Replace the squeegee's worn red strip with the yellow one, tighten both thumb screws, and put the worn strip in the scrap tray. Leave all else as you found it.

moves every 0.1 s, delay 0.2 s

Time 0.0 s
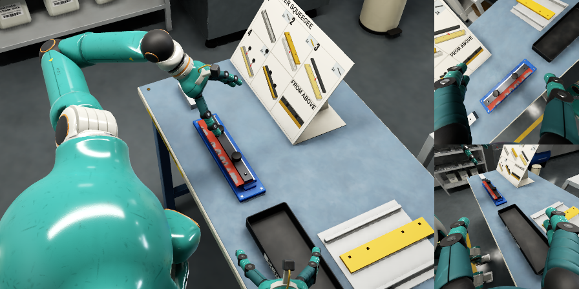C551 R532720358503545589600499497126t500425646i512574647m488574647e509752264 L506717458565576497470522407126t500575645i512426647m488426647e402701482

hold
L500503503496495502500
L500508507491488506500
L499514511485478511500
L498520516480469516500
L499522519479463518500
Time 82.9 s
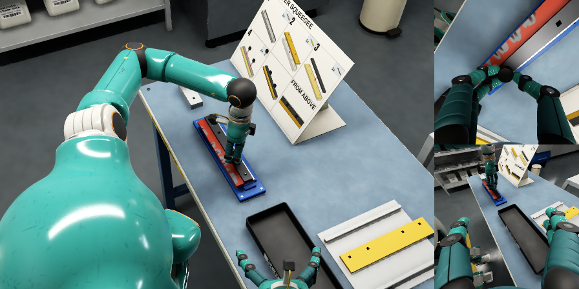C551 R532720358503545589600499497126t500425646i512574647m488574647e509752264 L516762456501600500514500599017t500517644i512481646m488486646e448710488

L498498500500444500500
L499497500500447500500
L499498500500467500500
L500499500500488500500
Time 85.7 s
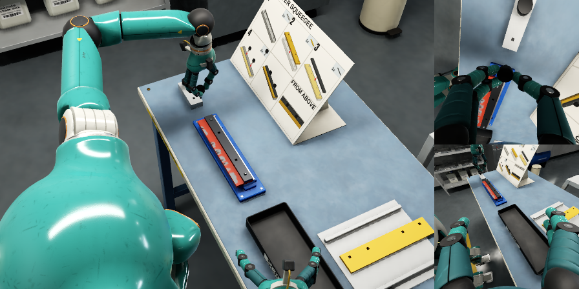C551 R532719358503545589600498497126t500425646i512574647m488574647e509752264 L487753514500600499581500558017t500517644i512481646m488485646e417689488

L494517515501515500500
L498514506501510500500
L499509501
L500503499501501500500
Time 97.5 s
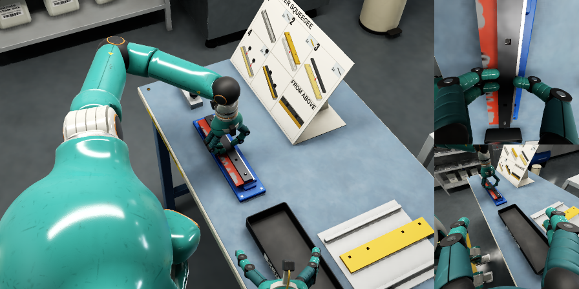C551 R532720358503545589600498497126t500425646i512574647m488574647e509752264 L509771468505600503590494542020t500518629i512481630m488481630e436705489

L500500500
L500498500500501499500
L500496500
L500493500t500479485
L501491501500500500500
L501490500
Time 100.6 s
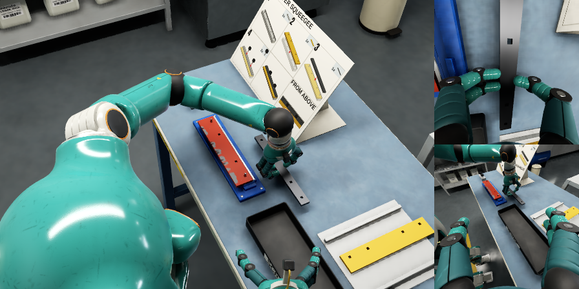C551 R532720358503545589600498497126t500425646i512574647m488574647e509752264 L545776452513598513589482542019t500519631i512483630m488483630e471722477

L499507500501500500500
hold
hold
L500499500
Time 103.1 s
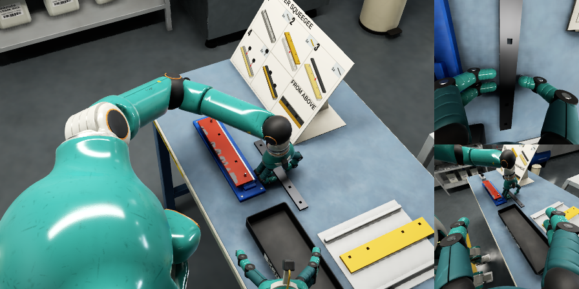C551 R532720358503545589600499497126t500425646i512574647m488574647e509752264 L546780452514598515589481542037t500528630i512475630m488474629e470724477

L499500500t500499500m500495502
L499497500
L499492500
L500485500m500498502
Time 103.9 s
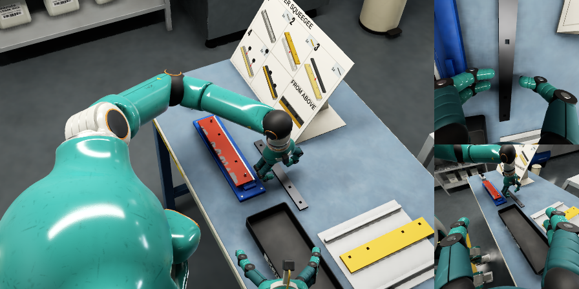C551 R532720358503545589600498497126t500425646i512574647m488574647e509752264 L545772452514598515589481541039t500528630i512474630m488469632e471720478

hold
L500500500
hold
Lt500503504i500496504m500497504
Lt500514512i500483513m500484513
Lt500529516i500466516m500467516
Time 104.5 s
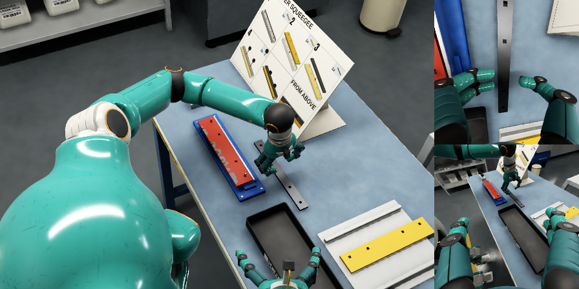C551 R532720358503545589600499497126t500425646i512574647m488574647e509752264 L545769452514598515589481541037t500528630i512474631m488473631e472719478

Lt500541511i500464512m500464511
Li500471503m500471503
Lt500519499i500484499m500484499
hold
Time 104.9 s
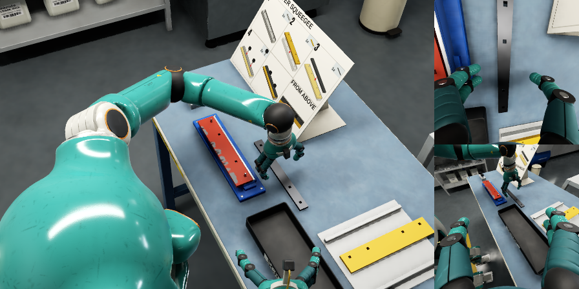C551 R532720358503545589600498497126t500425646i512574647m488574647e509752264 L545769452514598515589481541097t500556647i512442647m488442648e472719478

hold
L498492501t500497500i500501499m500502500
L494484502499500500500t500488500i500510499m500511500
L485481505t500488500i500511500m500512500
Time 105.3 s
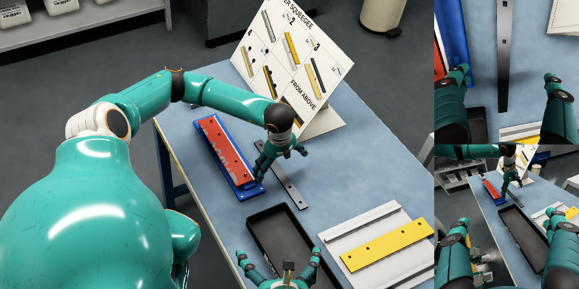C551 R532720358503545589600499497126t500425646i512574647m488574647e509752264 L545768452514598515589481541126t500575646i512429647m488427647e472718479

L474484509498500500500t500490500i500511500m500511500
L467491512498501500500t500493500i500511500m500511500
L464497513498501500500t500494500i500511500m500511500
L463500513498500500500t500495500i500511500m500511500
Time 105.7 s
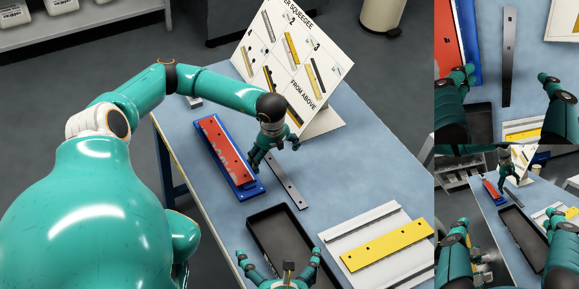C551 R532720358503545589600499497126t500425646i512574647m488574647e509752264 L537761455515598513589481542104t500561646i512441647m488440647e462713484

L464500513498500500500t500494500i500511500m500511500
L465500513498500500500t500493500i500512500m500511500
L466500512498500500500t500492500i500512500m500511500
L470501510498501500500t500491500i500510500m500511500e465476504
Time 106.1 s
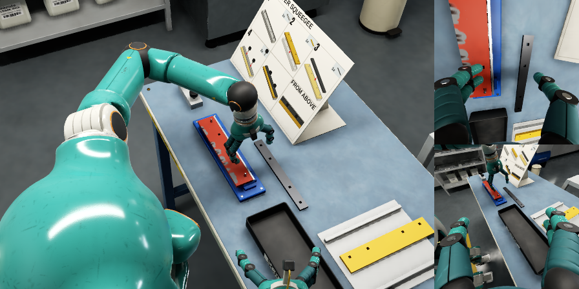C551 R532720358503545589600499497126t500425646i512574647m488574647e509752264 L523761460515598511589482542085t500555646i512453647m488452647e448707489

L475501509t500491500i500505500m500505500
L480503507499500500500t500491500i500503500m500504500
L484504505t500491500
L490506504499500500500t500498499i500504499m500505499
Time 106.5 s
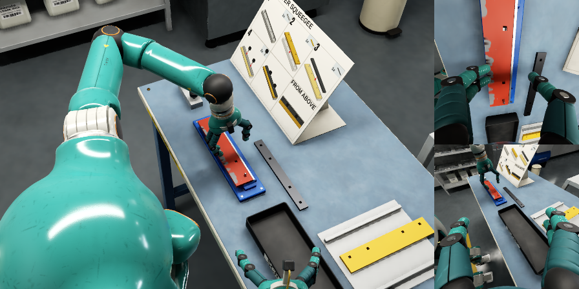C551 R532720358503545589600499497126t500425646i512574647m488574647e509752264 L508761465516598508589482541062t500544646i512465647m488464647e430694490

L495506502t500484496i500514497m500515497
L498504501t500495499i500503499m500504499
Lt500499501i500496501m500496501
Lt500504501
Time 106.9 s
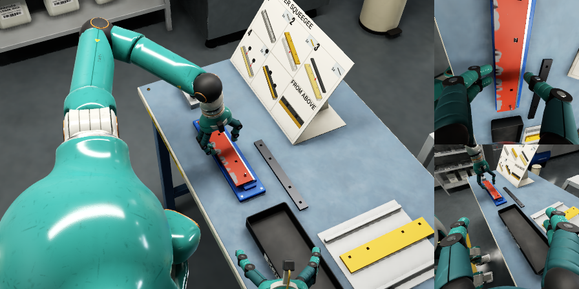C551 R532720358503545589600499497126t500425646i512574647m488574647e509752264 L505763466516598507589482541041t500532644i512473645m488473645e427691490

hold
Lt500501500m500498500
L500502500
L500504500
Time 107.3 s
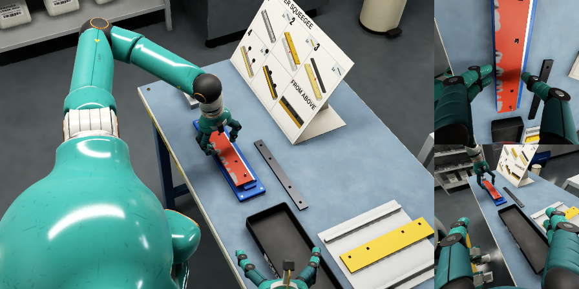C551 R532720358503545589600498497126t500425646i512574647m488574647e509752264 L504763466516598507589482541050t500534645i512467647m488467647e427691490

L500505500
L500505500
L500506500
L500506500
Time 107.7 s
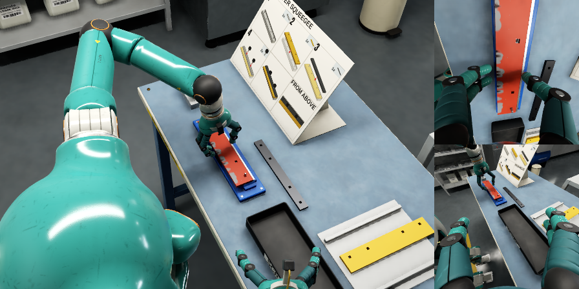C551 R532720358503545589600498497126t500425646i512574647m488574647e509752264 L504765466516598507589482542051t500535645i512467647m488467647e427693490

L500506500
L500505500
L500505500
L500505500
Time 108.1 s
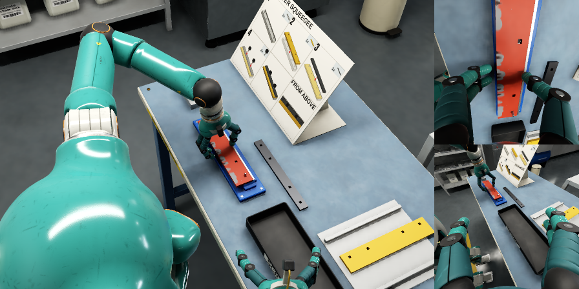C551 R532720358503545589600498497126t500425646i512574647m488574647e509752264 L504768466516598507589482542051t500535645i512467647m488467647e427695490

L500504500
L499499500
L499499500
hold
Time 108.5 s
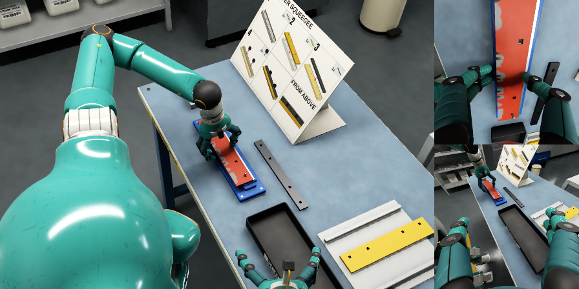C551 R532720358503545589600498497126t500425646i512574647m488574647e509752264 L505769466517598508589482542050t500534645i512467647m488467647e427696490

hold
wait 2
Lt500495500i500505500m500505500
hold
Lt500495500i500505500m500505500
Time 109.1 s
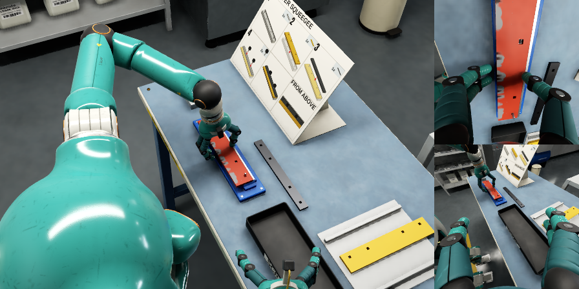C551 R532720358503545589600498497126t500425646i512574647m488574647e509752264 L504769466516598507589482542051t500535645i512467647m488467647e427696490

Lt500495500i500505500m500505500
Lt500495500i500505500m500505500
Lt500495500i500505500m500505500
L499501500t500494500i500505500m500505500
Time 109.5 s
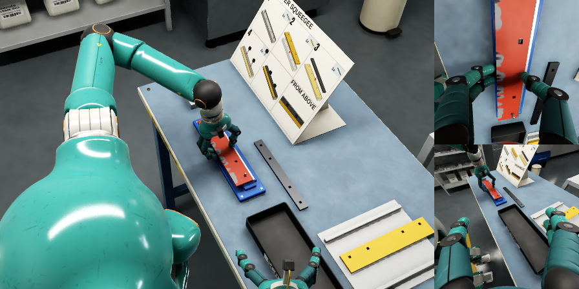C551 R532720358503545589600498497126t500425646i512574647m488574647e509752264 L505768466516598507589482542042t500532646i512472647m488472647e427696490

Li500501500m500502500
Lt500493499m500500499
Lt500493499
Lt500493499
L499502500t500496499
Lt500486496i500511497m500510498
L499502500t500473489i500522492m500520493
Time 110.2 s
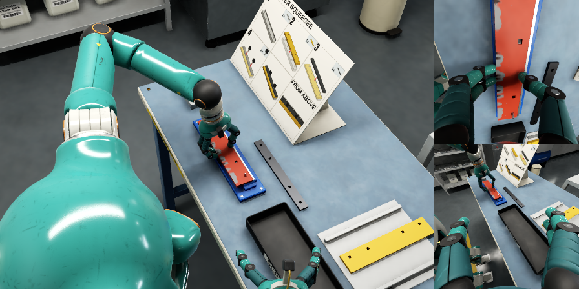C551 R532720358503545589600499497126t500425646i512574647m488574647e509752264 L505768466517598508589482541035t500528646i512475647m488476646e427696490

Lt500462481i500530488m500528489
hold
Lt500461480i500528489m500526490
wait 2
L499501500
L499499500
L499497500
L500495500
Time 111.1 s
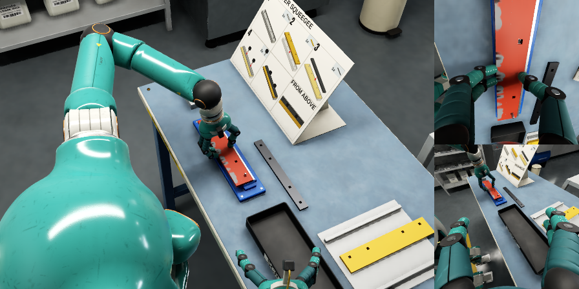C551 R532720358503545589600499497126t500425646i512574647m488574647e509752264 L504768466517598507589482542034t500528646i512477646m488477646e427695490

L500493500
L500492500500500500500
L500492500
L500491501
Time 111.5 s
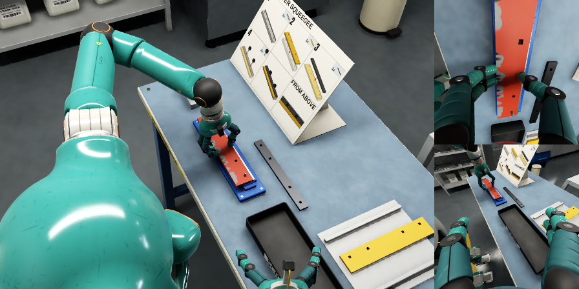C551 R532720358503545589600498497126t500425646i512574647m488574647e509752264 L504766466516598507589482542034t500528646i512477646m488477646e427694490

L500491501501500501500
L501491500
L501492501
L500495501
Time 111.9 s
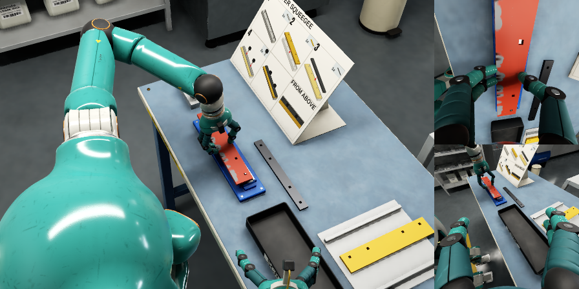C551 R532720358503545589600498497126t500425646i512574647m488574647e509752264 L505763466515599508589483542034t500528646i512477646m488477646e428692490

hold
hold
hold
L500493500
L500486500
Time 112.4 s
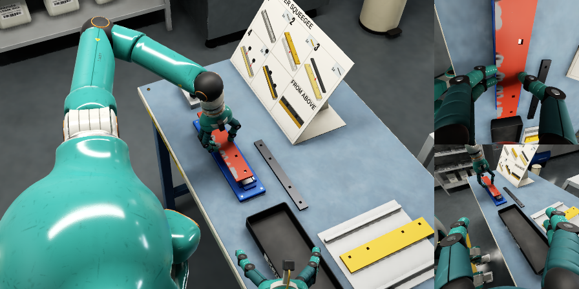C551 R532720358503545589600498497126t500425646i512574647m488574647e509752264 L505761466515599508589483542034t500528646i512477646m488477646e428691490

L500483499
L500483500
L500489500
hold
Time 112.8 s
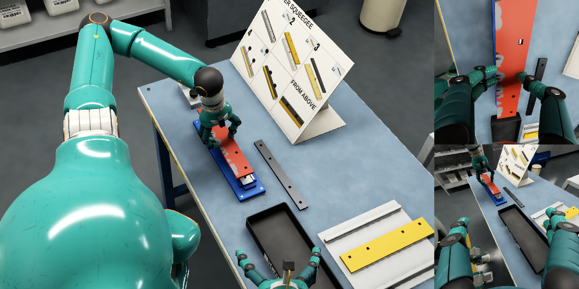C551 R532720358503545589600498497126t500425646i512574647m488574647e509752264 L505757466515599508589483542034t500528646i512477646m488477646e428687490

hold
hold
B500499499
B501495496
B503489493
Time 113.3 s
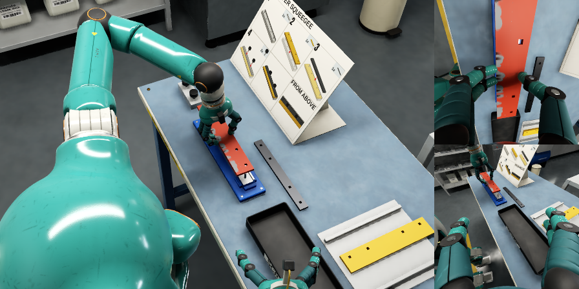C551 R532720358503545589600498497126t500425646i512574647m488574647e509752264 L505754466515599508589483542034t500528646i512477646m488477646e428684490

L501499499 B504482489
B505477485
B506473482
B507470481
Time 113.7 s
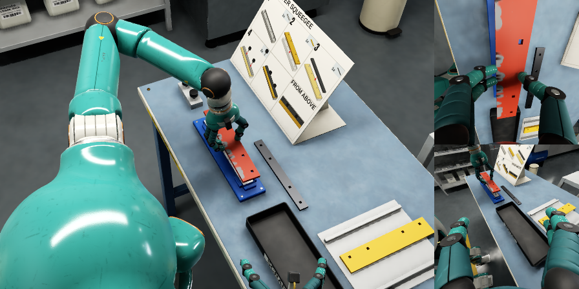C551 R535720349506545589600498494126t500425646i512574647m488574647e510752255 L512754457515599508591483539034t500528646i512477646m488477646e436684484

B507467479
B507466478
B507466477
B507466477
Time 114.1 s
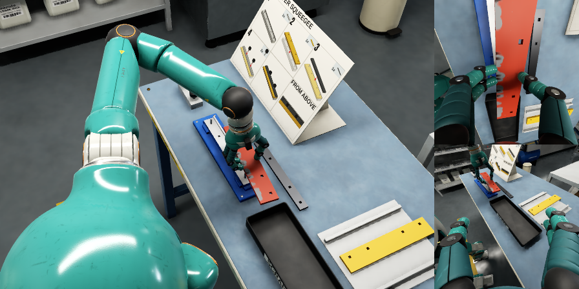C551 R541720332511545589599498488126t500425646i512574647m488574647e510752242 L523754442516599507593483534034t500528646i512477646m488477646e447684475

B507467479
B507470481
B506474483
B505479485
